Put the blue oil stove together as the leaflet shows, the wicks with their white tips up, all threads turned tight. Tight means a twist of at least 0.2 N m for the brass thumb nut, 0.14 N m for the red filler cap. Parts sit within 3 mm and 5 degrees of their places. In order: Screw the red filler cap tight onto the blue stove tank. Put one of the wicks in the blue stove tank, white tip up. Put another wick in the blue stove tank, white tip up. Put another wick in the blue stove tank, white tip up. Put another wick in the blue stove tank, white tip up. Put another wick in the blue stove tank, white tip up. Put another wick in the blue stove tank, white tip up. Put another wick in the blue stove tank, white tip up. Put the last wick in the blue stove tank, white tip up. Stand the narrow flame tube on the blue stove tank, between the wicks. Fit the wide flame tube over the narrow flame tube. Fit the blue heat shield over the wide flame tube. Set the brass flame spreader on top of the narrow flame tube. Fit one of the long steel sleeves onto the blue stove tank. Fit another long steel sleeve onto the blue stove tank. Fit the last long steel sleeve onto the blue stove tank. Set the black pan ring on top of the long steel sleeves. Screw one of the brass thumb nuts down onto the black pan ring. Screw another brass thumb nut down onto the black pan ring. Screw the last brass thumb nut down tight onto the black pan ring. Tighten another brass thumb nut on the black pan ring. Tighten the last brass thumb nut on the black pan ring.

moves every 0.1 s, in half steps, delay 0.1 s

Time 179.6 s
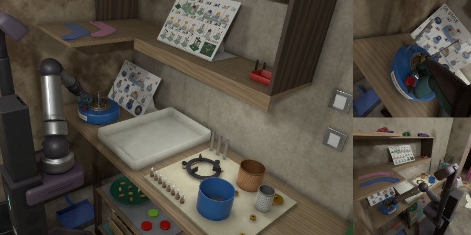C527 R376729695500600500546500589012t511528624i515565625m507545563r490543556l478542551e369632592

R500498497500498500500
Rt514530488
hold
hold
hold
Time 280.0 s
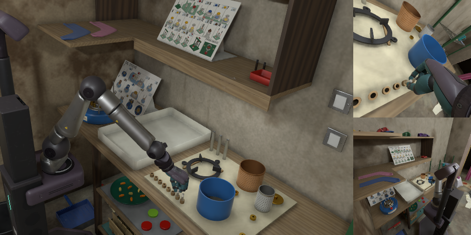C527 R523735525500600500600500493000t515536625i516557626m506543574r490540566l479539560e430625534

Rt501511495i502489495m500500497r500500497l501500497
R497488500m500500497l501500497
R497470500t501512496i502489496m500500497r500500497l501500497
R490454507t501512497m500500497r500500497
R478448518500498500500m500500497r500500497l500500498
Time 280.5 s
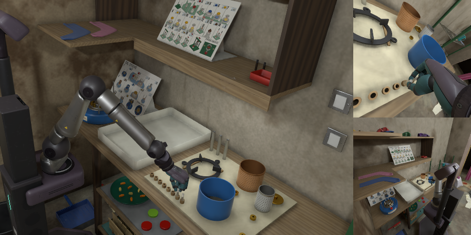C527 R523734525500600500600500493000t515537624i516556625m506543570r490540563l479539556e429625535

R464444543500496500500m500500497r500500497l500500498
R455438573501492501500
R452436597500492500500m500500497r500501497l500501498
R454440612500490500500
R454446621500490500500
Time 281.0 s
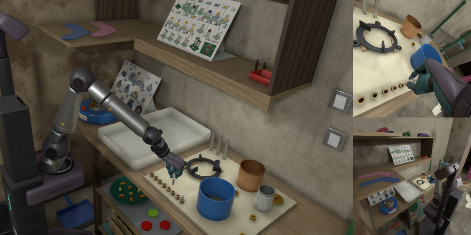C527 R516722536500600500600500496000t515537624i516556625m507544566r491540558l479540553e417619542

R456450622501488501500m500501498r499501499l500501499
R454456624501488501500
R454458624500488500500
R453462625500488500500t502511496r500501499l500501499
R450464625500486500500
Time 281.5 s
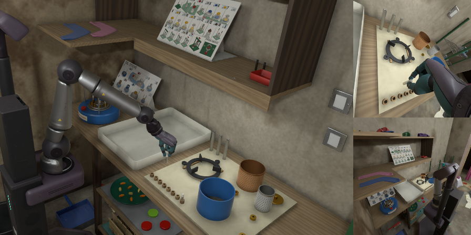C527 R507711562500600500600500504000t515537624i516556625m507545563r490542557l478541552e403615549

R449468624500486500500
R446470624500486500500
R443472624501486501500
R439474623501486501500
R437476622501486501500
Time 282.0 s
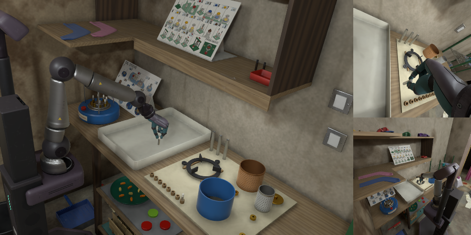C527 R496704589500600500599500514000t515537624i516556625m507545563r490542556l478542551e396614550

R436476620500486500500
R431478619500484500500
R430480618500484500500
R427482615501484501500
R426484614501484501500
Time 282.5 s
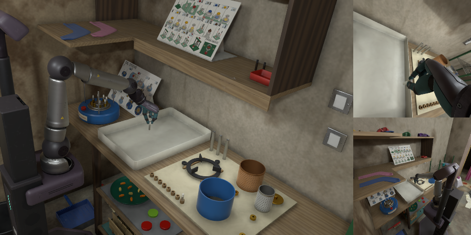C527 R482700616500600500597500525000t515537624i516556625m507545563r490542556l478542551e394614552

R423486614500484500500
R420488614500484500500
R418488610500484500500
R415488607501484501500
R414490606503486500500
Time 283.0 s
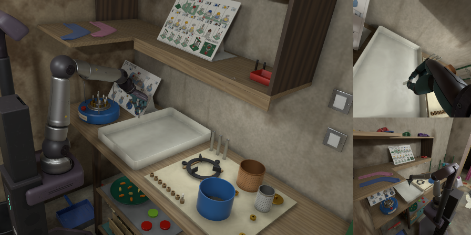C527 R465697641500600499593500536000t515537624i516556625m507545563r490542556l478542551e395615558

R411492606503486500500
R408496603500486500500
R405496600500484500500
R405498597500486500500
R401498596501486501500
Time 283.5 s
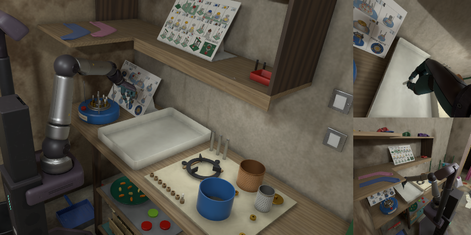C527 R446696664500600500589500546000t515537624i516556625m507545563r490542556l478542551e395618568

R401500593501486501500
R396502592503486500500
R396506589501486499500
R393508587500488500500
R392512582500488500500e483538569
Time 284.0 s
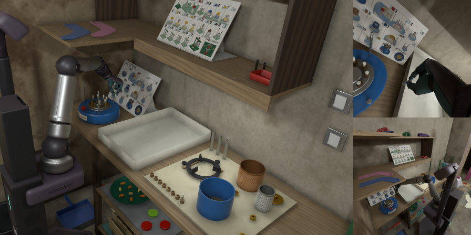C527 R425696684500600500583500555000t515537624i516556625m507545563r490542556l478542551e392623581

R389514580501488501500
R387518576501488501500
R386522571501490501500
R388532560500490500500
R396540546501492499500
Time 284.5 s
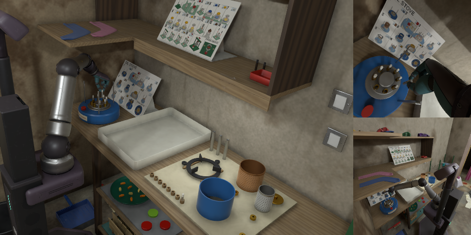C527 R401700702499600500578501562000t515537624i516556625m507545563r490542556l478542551e387631595

R418544528501494499500
R449544511
R476536500501498501500
hold
R498508496
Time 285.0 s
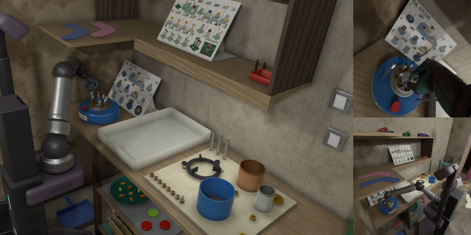C527 R385709709500600500576500565000t515537624i516556625m507545563r490542556l478542551e380638603

R500500497
hold
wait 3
R503498494
hold
hold
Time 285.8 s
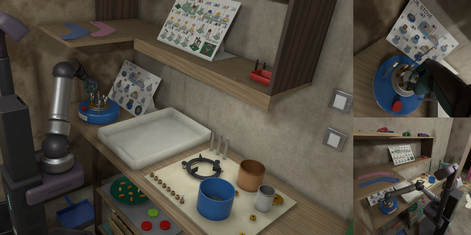C527 R385710709500600500576500566000t515537624i516556625m507545563r490542556l478542551e380638603

hold
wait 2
R498502496
R498506496
R498508496
R500510497
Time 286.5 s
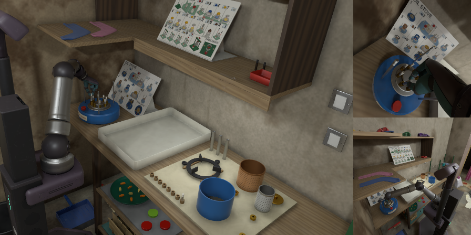C527 R385711708500600500576500566000t515537624i516556625m507545563r490542556l478542551e381638602

R500510497
R500512497
R500510497
R500510497
R500510497
